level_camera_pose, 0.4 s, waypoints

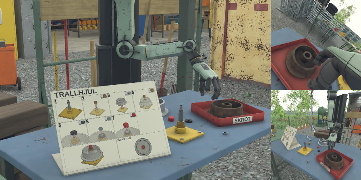R 374 507 1848, 1 100 0, 58 -1 -82, 64, tips 20 14 149, 31 98 150, 8 98 150, -13 48 79. Base. Camera 614, 0 25 97, 100 0 0
R594627712501600500558499418064t500500500i500500500m500500500r500500500 B500500500

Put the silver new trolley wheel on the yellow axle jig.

R571627718500600500515500401064
